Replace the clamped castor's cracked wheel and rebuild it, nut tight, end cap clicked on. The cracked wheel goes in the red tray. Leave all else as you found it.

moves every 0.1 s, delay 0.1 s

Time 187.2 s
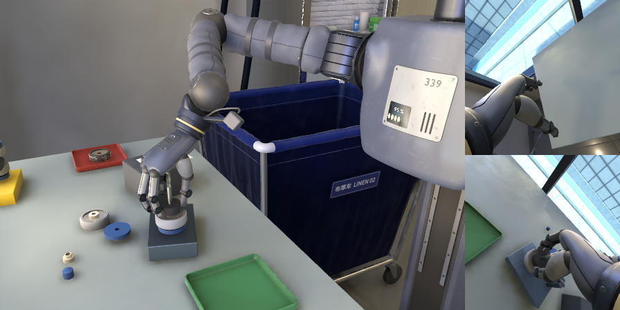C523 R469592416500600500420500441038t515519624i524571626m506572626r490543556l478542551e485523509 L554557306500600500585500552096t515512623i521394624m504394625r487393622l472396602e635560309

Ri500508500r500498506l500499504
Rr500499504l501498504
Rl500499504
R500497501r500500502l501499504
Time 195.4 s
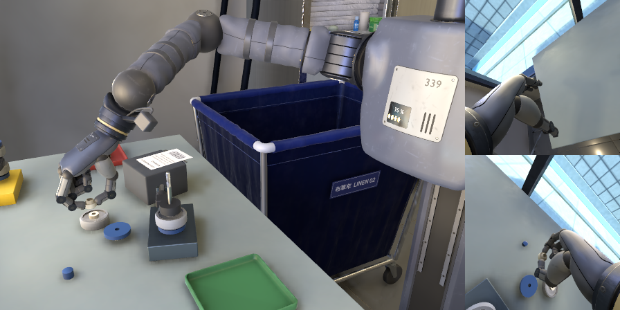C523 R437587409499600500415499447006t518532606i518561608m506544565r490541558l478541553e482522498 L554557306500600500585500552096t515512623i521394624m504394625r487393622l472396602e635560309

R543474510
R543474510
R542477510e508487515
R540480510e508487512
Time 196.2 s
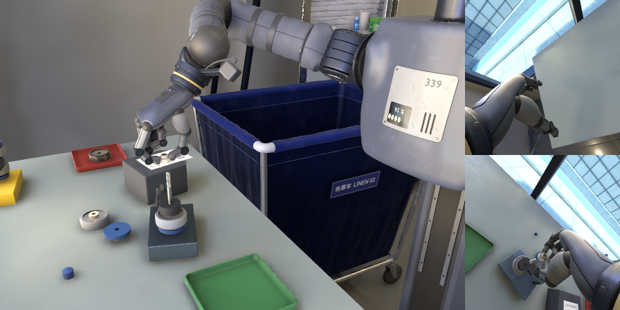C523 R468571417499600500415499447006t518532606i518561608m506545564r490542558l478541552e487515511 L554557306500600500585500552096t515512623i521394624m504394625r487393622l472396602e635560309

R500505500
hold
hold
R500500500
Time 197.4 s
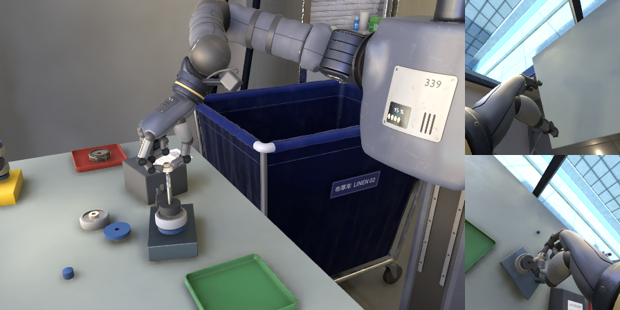C523 R469576417500600500415500447006t518532606i518561608m506545564r490542558l478541552e487516511 L554557306500600500585500552096t515512623i521394624m504394625r487393622l472396602e635560309

R500504500
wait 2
R500500500
hold
R500501500
R500507500
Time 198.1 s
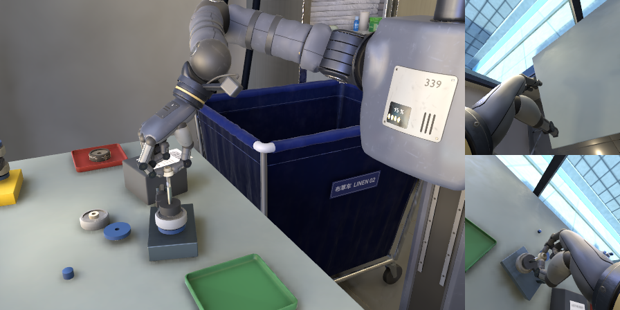C523 R469577417500600500415500447006t518532606i518561608m506545564r490542558l478541552e487517511 L554557306500600500585500552096t515512623i521394624m504394625r487393622l472396602e635560309

R500513500
R500515500
R501513500
R501509500
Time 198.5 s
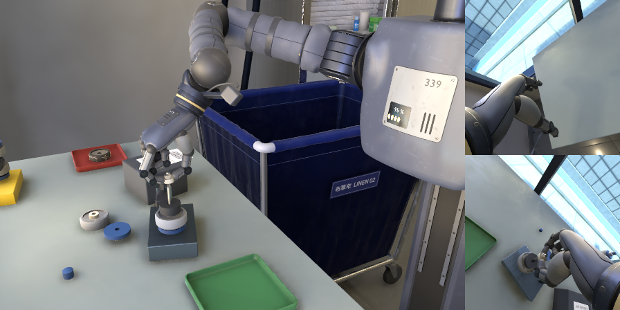C523 R469582417500600500415500447006t518532606i518561608m506545564r490542558l478541552e486519510 L554557306500600500585500552096t515512623i521394624m504394625r487393622l472396602e635560309

R500505500
R500502500i501495498r499501499
Rt499502500
hold
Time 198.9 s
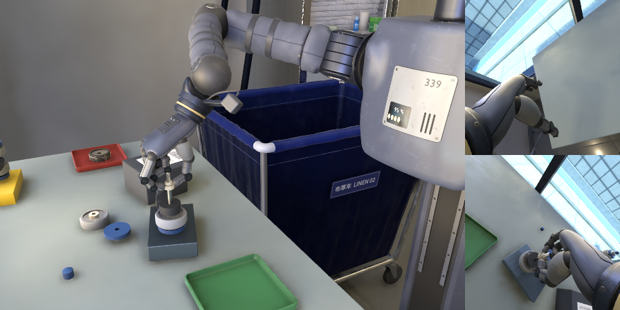C523 R469584417500600500415500447006t518532606i518561608m506545564r490542557l478541552e486520510 L554557306500600500585500552096t515512623i521394624m504394625r487393622l472396602e635560309

hold
R500507500e499500498
R500515500e498504497
R500517500e498505497
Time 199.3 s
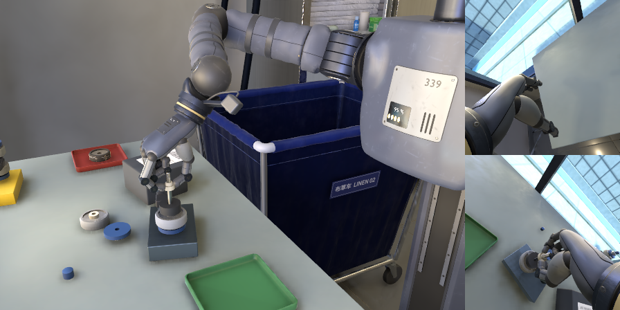C523 R469585417500600500415500447007t517531607i518561608m506545564r490542557l478541552e485520510 L554557306500600500585500552096t515512623i521394624m504394625r487393622l472396602e635560309

R500515500
R500510500
R501506500
hold
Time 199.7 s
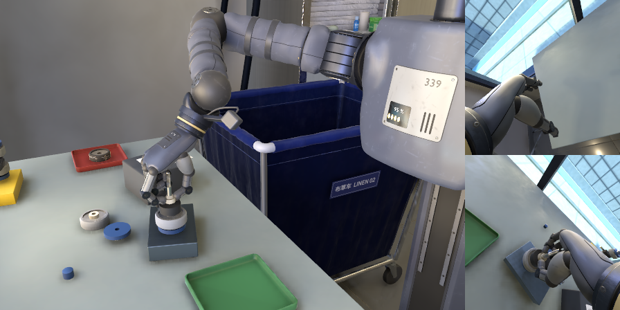C523 R469592417500600500415500447007t517531607i518561608m506545564r490542557l478541552e485523509 L554557306500600500585500552096t515512623i521394624m504394625r487393622l472396602e635560309

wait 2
Rt500502499i500498499
Rt501500500i500499500
Rt500498500i500502500
Rt500497500i500503500
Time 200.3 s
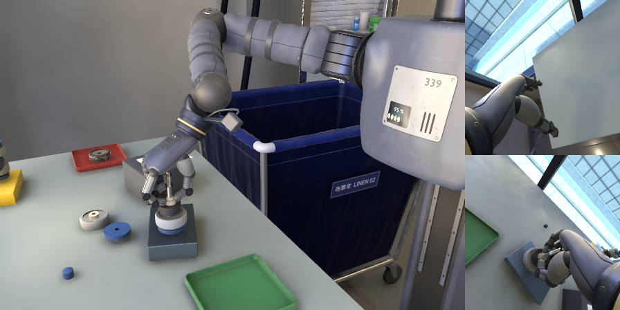C523 R469592417500600500415500447008t517531607i518562608m506545564r490542557l478541552e485523509 L554557306500600500585500552096t515512623i521394624m504394625r487393622l472396602e635560309

Rt500496501i500504500
Rt500497500
hold
Rt499499500
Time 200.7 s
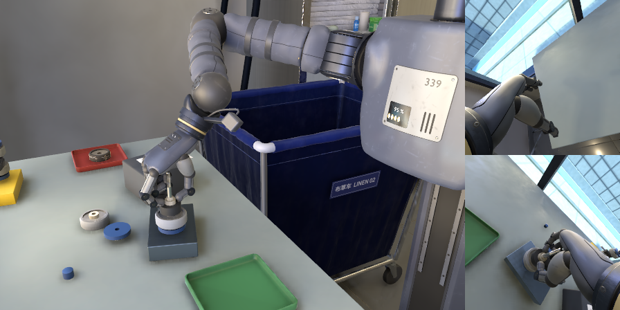C523 R469592417500600500415500447013t517527607i518565608m506545564r490542557l478541552e485523509 L554557306500600500585500552096t515512623i521394624m504394625r487393622l472396602e635560309

R500497500
R500492500
R500483499t500501500
R500475499
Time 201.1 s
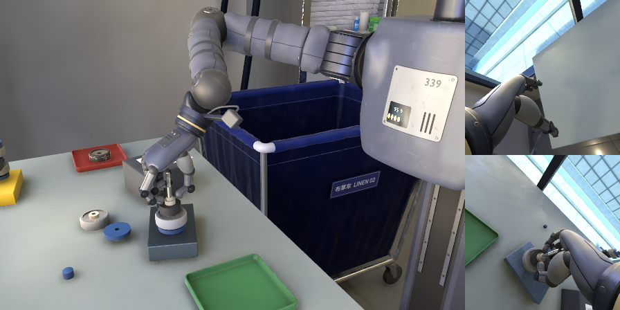C523 R469590417500600500415500447014t516527607i518566608m506545564r490542557l478541552e485522509 L554557306500600500585500552096t515512623i521394624m504394625r487393622l472396602e635560309

R500469500
R500466500e505484503
R500469500m500499502r500500502l500500502e505484502
R500477500m500499506r501497503
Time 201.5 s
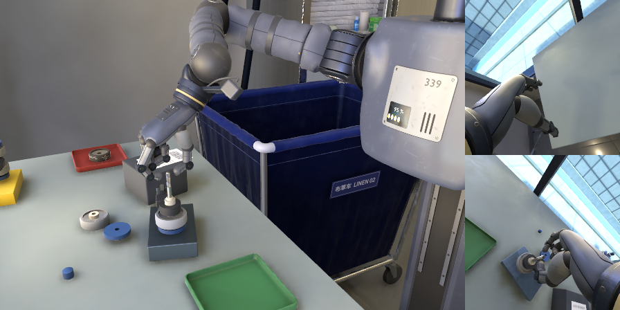C523 R469576417500600500415500447013t517527607i518566608m506545564r490542557l478541552e486517511 L554557306500600500585500552096t515512623i521394624m504394625r487393622l472396602e635560309

R500486500m500499507r500498506l501498505
R500492500m500500506r500499505
R500496501m500500504r500500504l500500503
R500498500t501500499m500500503l500500502
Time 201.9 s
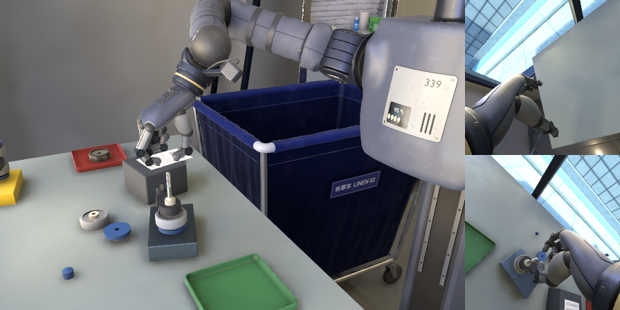C523 R469571417500600500416500447012t517528607i518566608m506543572r490540563l479539557e487514511 L554557306500600500585500552096t515512623i521394624m504394625r487393622l472396602e635560309

Rr500500502l500500502
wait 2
Rt500499501i499502502m500500501
Rt501494509i499510511m499501512
Rt501479517i501524517m498514534
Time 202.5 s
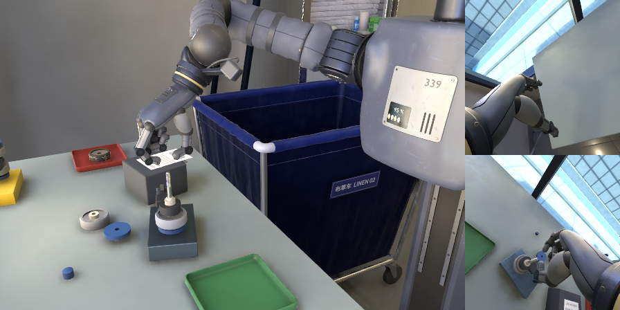C523 R469571417500600500415500447012t517528606i518566609m506543574r490540566l478539559e488514511 L554557306500600500585500552096t515512623i521394624m504394625r487393622l472396602e635560309

Rt500469516i505533513m499544547
Rt498468507i505527504m501558536
Rt497480500i505514499m502547515
Rm502524501
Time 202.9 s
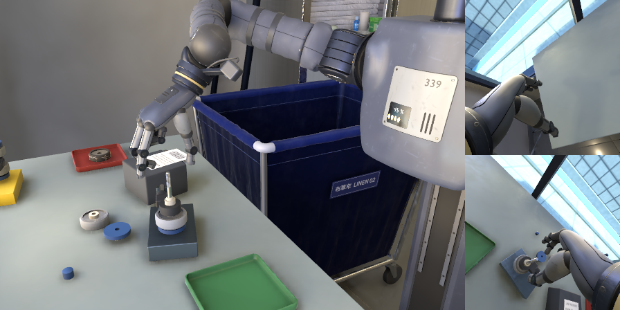C523 R469571417500600500415500447090t517493624i521604625m505592626r490540566l478539559e488514511 L554557306500600500585500552096t515512623i521394624m504394625r487393622l472396602e635560309

hold
Ri501501500m500503500
R496502502t499508501i500490501m500491500
R489505506t499511501i500486501m500488500
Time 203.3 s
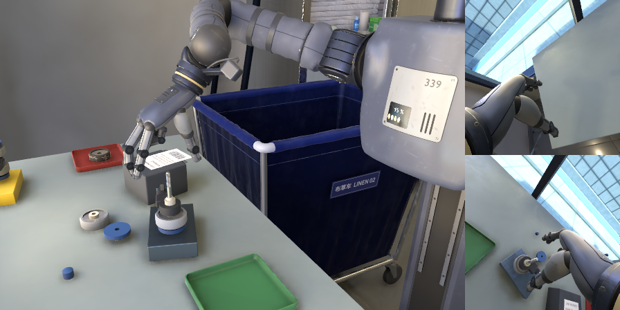C523 R469571417500600500415500447096t516488623i524606624m507606625r490540566l478539559e488514511 L554557306500600500585500552096t515512623i521394624m504394625r487393622l472396602e635560309

R479510510t500513501i500488500m500488500
R470515514t500504501i500501500m500499500
R464518516t500509500i500498500m500497500r500500499l501500499
R460519518t500501500i500499500m500499500r500500501l501500500
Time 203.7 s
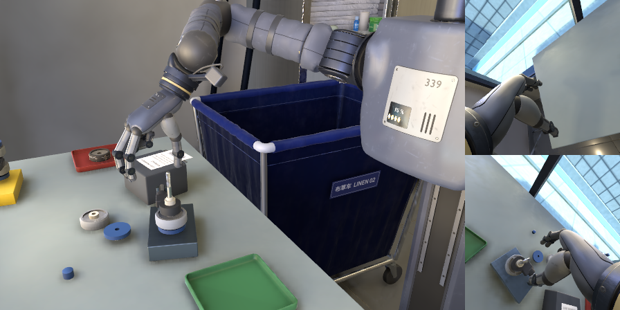C523 R459576421500600500415500447079t515500625i524594626m507594625r490540566l478539559e488519515 L554557306500600500585500552096t515512623i521394624m504394625r487393622l472396602e635560309

R458519518t500506500i500495500m500496500r500500499e501509506
R458520519t500499500i500498500m500497500r500500501l500500501e500508503
R459520518t500503500i500499500r500501500e499510502
R460522519t500497500i500501500m500499500r500500501e498511500
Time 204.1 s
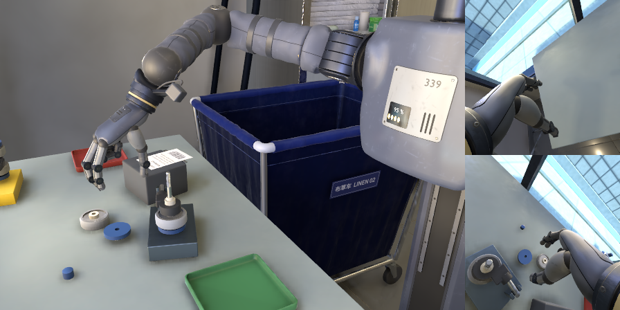C523 R441584429500600500415501447070t515505625i523590626m506590625r490540566l479539559e488523517 L554557306500600500585500552096t515512623i521394624m504394625r487393622l472396602e635560309

R464525517t500503500i500498500m500497500r500500499l500500499e497510497
R471531513t500498500i501500500m499500500r500499500l500499500
R481531508t500499499m500501500l500499500
R491526504i500501500m500501500r500500501l500500501
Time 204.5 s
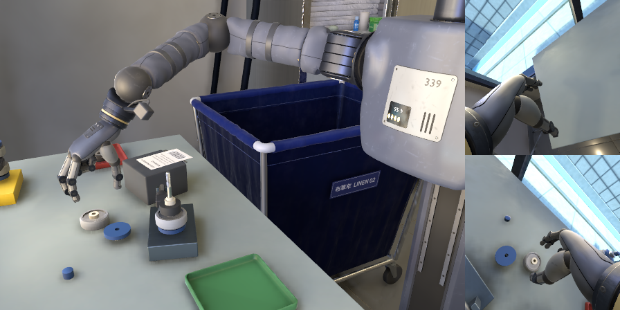C523 R427596435500600500415500447069t515505625i524589626m506589625r490540566l479539559e486528516 L554557306500600500585500552096t515512623i521394624m504394625r487393622l472396602e635560309

R497517501
R499510500
R500505500
hold
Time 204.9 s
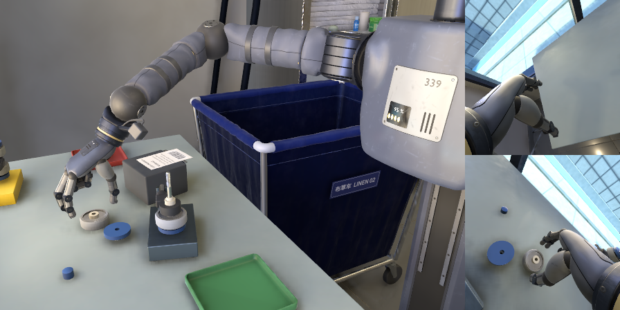C523 R425602436500600500415500447071t515504624i524590626m506590625r490540566l478539560e486530515 L554557306500600500585500552096t515512623i521394624m504394625r487393622l472396602e635560309

hold
hold
hold
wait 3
R500506499
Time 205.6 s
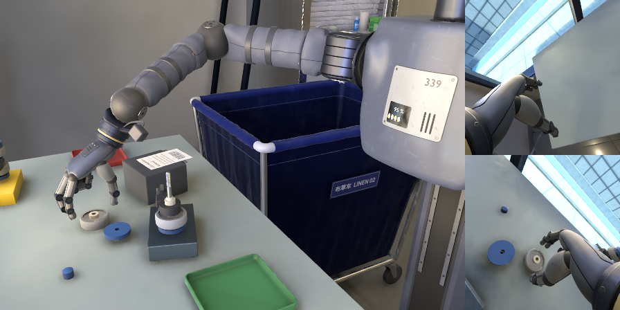C523 R425603436500600500415500447071t515504624i524590626m506590625r490540566l478539560e486530515 L554557306500600500585500552096t515512623i521394624m504394625r487393622l472396602e635560309

R500513499
R500515500
R500513500
R500508500
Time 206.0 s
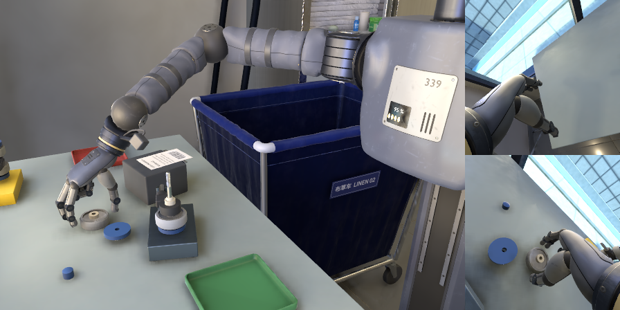C523 R425609436500600500415500447071t515504624i524590626m506590625r490540566l478539560e485533513 L554557306500600500585500552096t515512623i521394624m504394625r487393622l472396602e635560309

R500505500
hold
hold
hold
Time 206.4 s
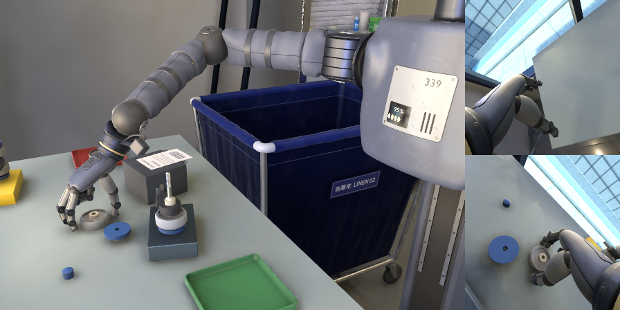C523 R425610436500600500415500447071t515504624i524590626m506590625r490540566l478539560e485533513 L554557306500600500585500552096t515512623i521394624m504394625r487393622l472396602e635560309

Rt500507500i500496500m500495500
hold
Rt500506500i500496500m500495500
Rt500505500i500496500m500495500
Rt500505500i500496500m500495500
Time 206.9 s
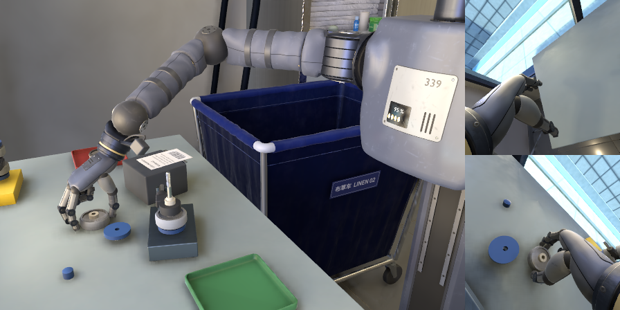C523 R425610436500600500415500447060t515510624i524585626m506584625r490540566l478539560e485533513 L554557306500600500585500552096t515512623i521394624m504394625r487393622l472396602e635560309

Ri500496500m500495500
Rt500499500i500495500m501500500
hold
Rt500503500i500500499m500498500l500500499
